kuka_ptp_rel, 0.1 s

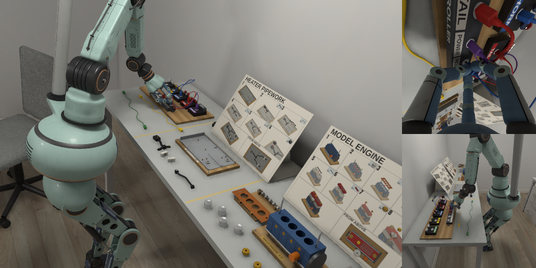R joints -42 32 127 -97 42 154, 404 194 56, 59 -27 -76, 70 -29 65, 3, tips 0 -4 142, 11 5 145, -11 4 145. Torso joints 258. Base. Camera -364 -1293 807, 48 73 -48, 86 -50 9

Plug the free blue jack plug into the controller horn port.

GRIP(19.9)
SET_thumb({thumb_x 0.0, thumb_y -4.4, thumb_z 1.3})
SET_index({index_x 4.2, index_y 3.0, index_z 1.7})
SET_middle({middle_x -4.3, middle_y 2.9, middle_z 1.6})
